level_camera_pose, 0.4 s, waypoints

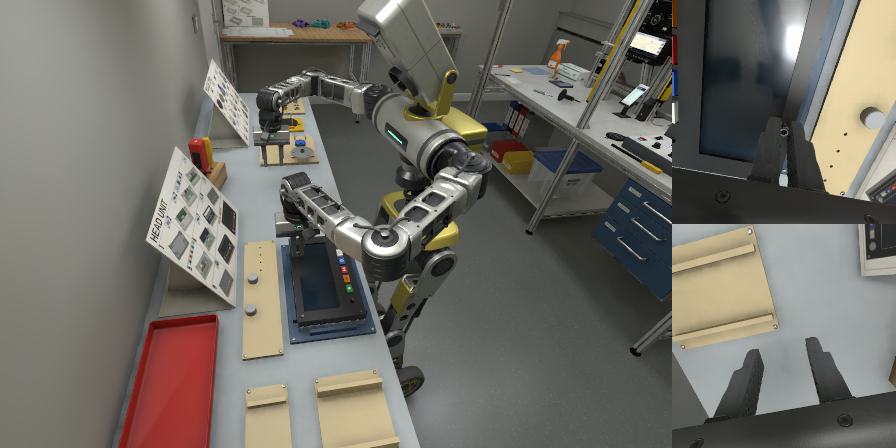R -177 613 1038, 0 100 0, -98 0 -18, 40. L -69 681 693, -1 100 0, -98 -1 -18, 8. Base. Camera 1645, 3 64 77, 100 -5 0
R456653510500600500402500482040 L483670423499600500402499482008 B500500500

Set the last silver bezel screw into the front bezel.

L513666397500600500402500482000
